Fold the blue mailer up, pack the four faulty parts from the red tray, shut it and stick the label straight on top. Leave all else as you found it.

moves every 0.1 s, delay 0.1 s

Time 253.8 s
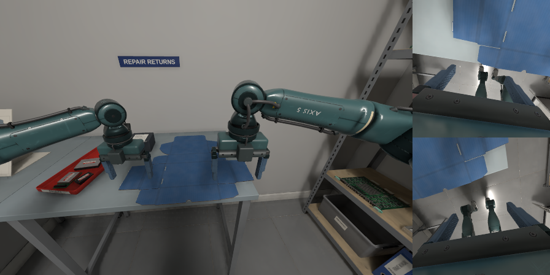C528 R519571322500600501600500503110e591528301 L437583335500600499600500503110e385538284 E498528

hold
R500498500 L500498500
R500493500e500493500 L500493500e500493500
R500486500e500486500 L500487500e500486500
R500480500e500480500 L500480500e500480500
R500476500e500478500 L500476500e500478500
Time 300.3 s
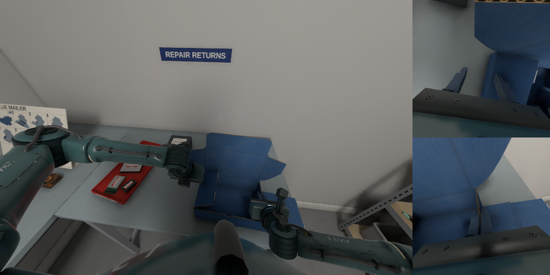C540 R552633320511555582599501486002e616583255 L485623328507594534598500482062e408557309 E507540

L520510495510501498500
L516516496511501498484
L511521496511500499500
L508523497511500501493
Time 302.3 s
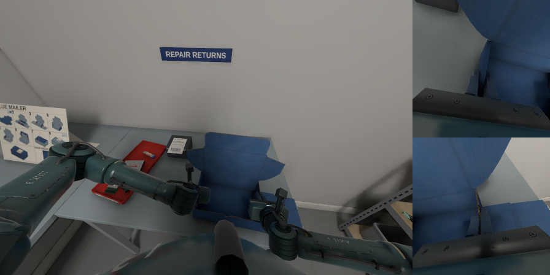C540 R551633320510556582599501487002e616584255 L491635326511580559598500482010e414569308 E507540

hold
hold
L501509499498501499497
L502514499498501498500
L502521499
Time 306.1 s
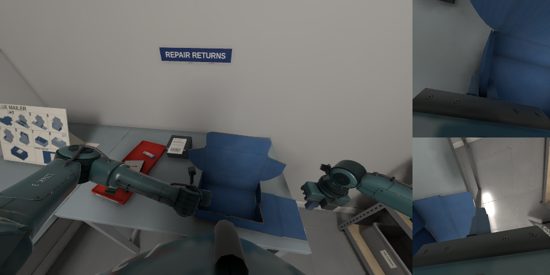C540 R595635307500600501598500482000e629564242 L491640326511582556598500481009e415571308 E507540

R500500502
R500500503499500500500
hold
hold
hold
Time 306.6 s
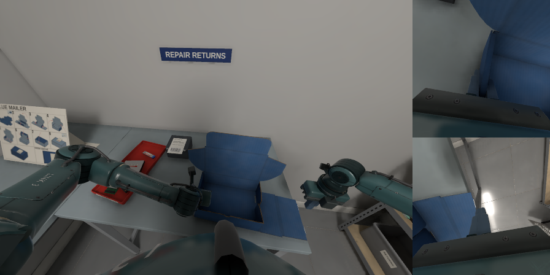C540 R595635308500600500598500482000e629565243 L491640326511582556598500481009e415571308 E507540

R498513492500501500500 L499507503503499497490
R496524485500502500500 L499507503503499496500
R496525488 L499507503503499496500
R496517497 L499507503503499496500
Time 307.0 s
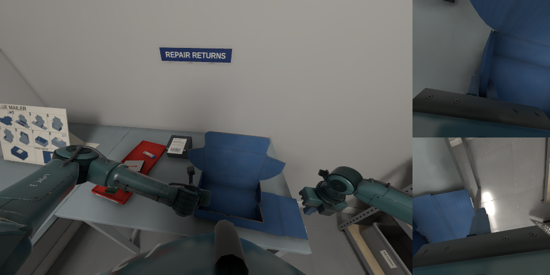C540 R593642304500600500598500480000e629566241 L491640326513582556598498481009e414571307 E507540

R493510502
R491503502
R493497502501500502500
R494492502501500505500
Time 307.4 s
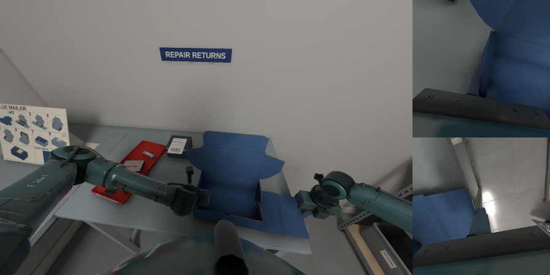C540 R591644304500600500598500480000e628568242 L491640326514582556598496481009e413571307 E507540

R492487503502500510500
R489484503503500515500
R485485504504499519500
R481489504504499521500 L500507503504500500500
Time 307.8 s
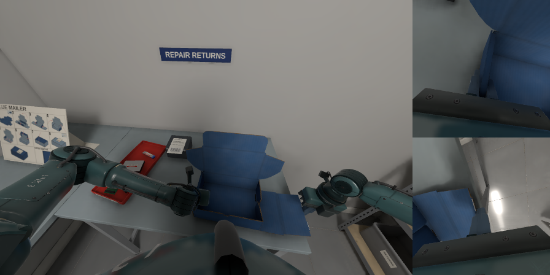C540 R589639304485599503597515480000e629565239 L491640326514582556598497481009e413571307 E507540

R476497506504500519500 L500507503504500500500
R472503507504500515500 L500507503504500500500
R469507507501500506500e495511510 Le502503499
R469507505499500497512 L500507503503500499500
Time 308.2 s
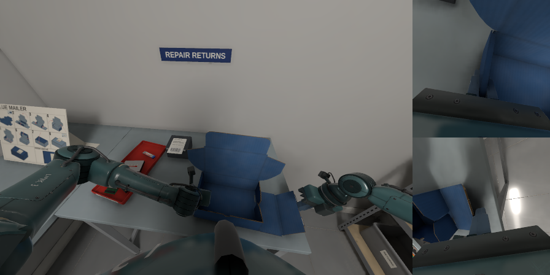C540 R579637307463593508591538482000e630564238 L491641327510582556598501481009e415571308 E507540

R476501504499501492500
R490485503502502490525
R493477502504502488500
R488474502506501487520
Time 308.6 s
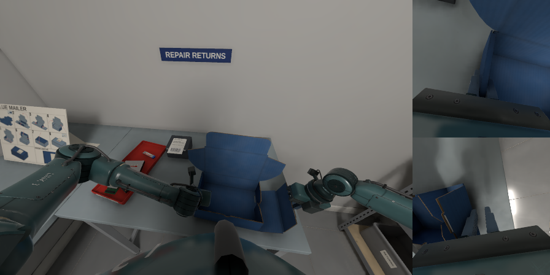C540 R573634308477597511595525481025e628566242 L491641326510582556598501481009e415571308 E507540

R482475503506501487500
R477479504506501487518
R473484505507501487500
R471489505508501488516
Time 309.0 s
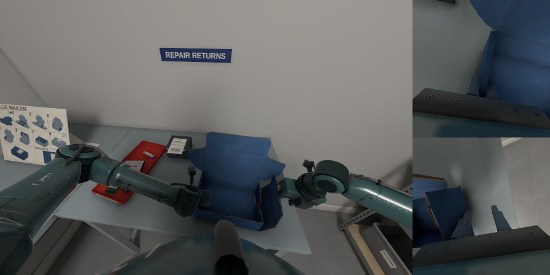C540 R565624309495598521598509481051e625570249 L491641326510582556598501481009e416571308 E507540

R472495505509501490500
R475500505509500492500
R476503504509499495500
R473505504509499498492
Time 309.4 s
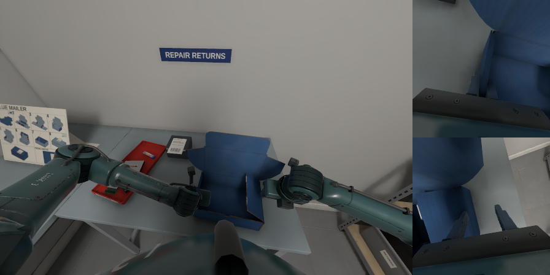C540 R556623311508593535598499480061e618578258 L490641327510582557598501481009e415571308 E507540

R477511503509499499500
R484517503510499498485 L501507502
R488522502511499497500
R492524501510500495493e491515497
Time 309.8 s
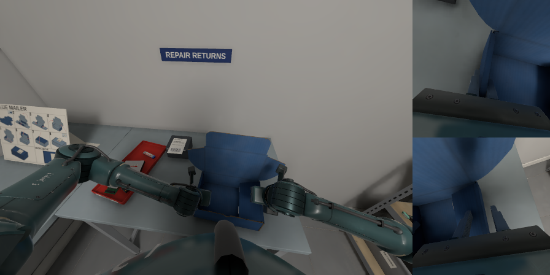C540 R548626313509588548598501480040e614583260 L491641327510582556598501481009e416571308 E507540

R498530498507500494500e492513496
R503532498504499493464
R505518500503499495500
R505510499
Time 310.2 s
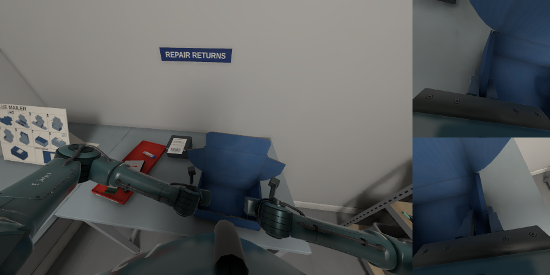C540 R547634312515580558598496480025e611588258 L491640326510582556598501481009e415571308 E507540

R505508499499500503500
R507507498499501506500
R508506498500501509500
R508504498501501512500
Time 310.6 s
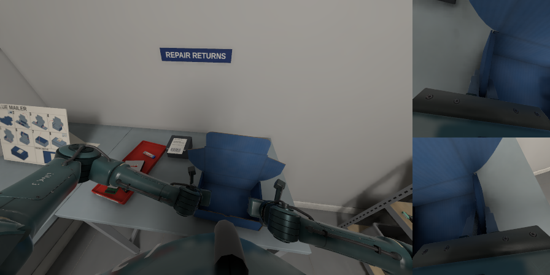C540 R549634312507580560598505481016e614586254 L491640327510582556598501481009e416571308 E507540

R508503498501500513500
R507503499501500512500
R505503499499500503500
R503504500497499493500
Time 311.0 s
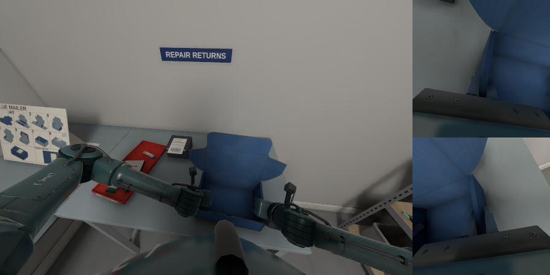C540 R550634312498579562596518480016e619583248 L492640326510582556598501481009e417571308 E507540

R501505500495499487500e488508519
R500505501495499486500
R500505500496499489500
R499504501498499496500
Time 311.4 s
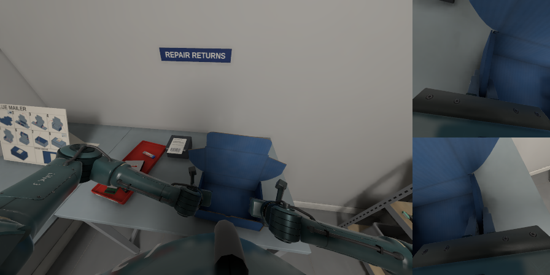C540 R550634312512580559598500480009e615585254 L491640326510582556598501481009e416571308 E507540

hold
hold
R499510500499500501508
R499515500
R499521500499500501500
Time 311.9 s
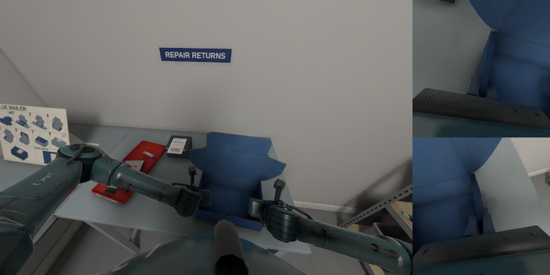C540 R550634312512580558598499480010e614586255 L491640326510582556598501481009e416571308 E507540

R499521501
R499522501499500501508
R499522501
R499523501
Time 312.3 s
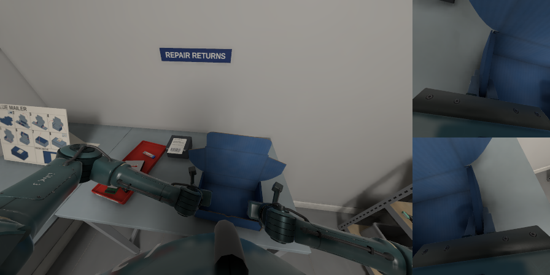C540 R550639312512581557598500480010e613588254 L491640327510582556598501481009e416571309 E507540

R499523502
R500523502
hold
hold
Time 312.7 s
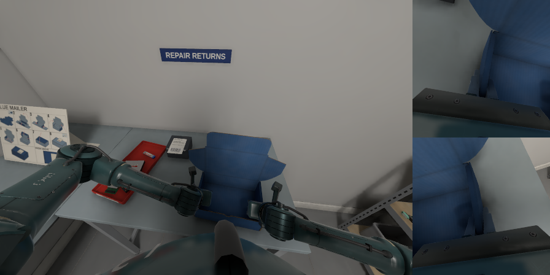C540 R550640312511583555598500480010e613588255 L491641327510582556598501481009e416571309 E507540

R500510503504499499506 L498504504504500498506
R500499504 L498502505
R501497511 L499501510504499498500
R502497520505498500500e501494505 L500501517
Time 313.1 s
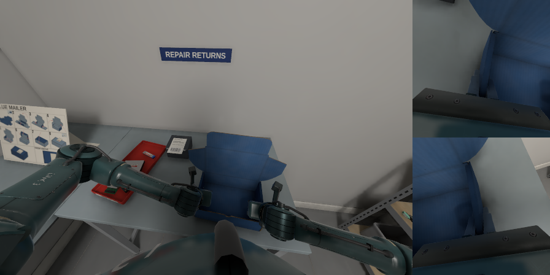C540 R549639311511583555598500480010e613587254 L491640326510581557598501481009e416571308 E507540

R506499531503497500500 L503502526502498498500
R508500541502497500500 L506503534501497499500
R509500546501496500500 L506503539501497499500e509495505
R509500544502497500500 L506503538501497499500e509495505
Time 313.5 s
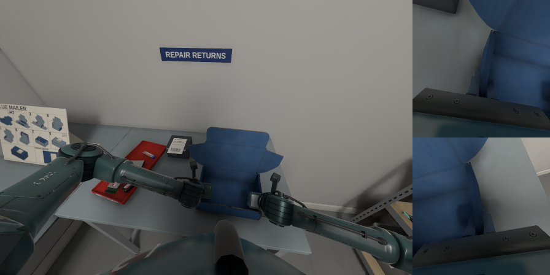C540 R552639324509582557599500485009e613584259 L493640337508581559599501486009e419570310 E507540

R507500535502497500500 L504503530501498499500e507498503
R505500524502498500517 L503503521501498499517e504499502
R502500513 L501503512
R501500505
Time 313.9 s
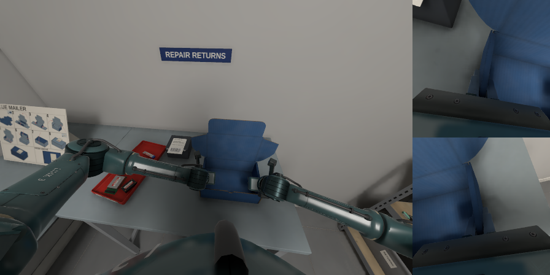C540 R554639337506581558599500489015e612583263 L495639347506580559599501490016e422568311 E507540

hold
R500500499 L498502501
R500493493 L497496496
R499483487 L496487490
